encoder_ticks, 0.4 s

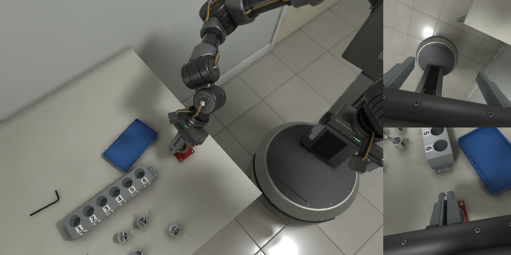R joints 23 49 -30 107 -51 -58 102, 564 -394 67, 63 -11 -77, -18 -98 0, 3. L joints 138 -11 -120 111 -36 31 -146, 384 -45 317, 0 0 -100, 0 -100 0, 110. Torso joints 789. Camera 769 -124 925, -31 -29 -90, -68 74 -1
2312,2608,1702,3268,1466,1391,3204,3,3618,1920,680,3309,1636,2403,391,110,789

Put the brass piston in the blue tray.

2333,2607,1719,3285,1383,1387,3266,0,3619,1921,680,3309,1636,2403,391,110,789
